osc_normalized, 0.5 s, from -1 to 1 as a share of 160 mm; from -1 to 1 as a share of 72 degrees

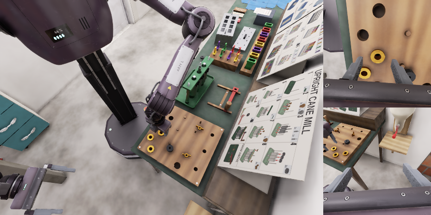R 462 -284 213, 47 67 -57, 82 -57 0, 110. L 391 114 41, -1 0 -100, 93 38 -1, 61. Base. Camera 680 18 766, -47 20 -86, 53 84 -9

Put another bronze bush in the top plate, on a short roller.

[0.000, 0.000, 0.000, 0.000, 0.000, 0.000, -1.00, -0.003, 0.018, -0.086, 0.004, -0.009, 0.000, 0.11, 0.000, 0.000, 0.000]
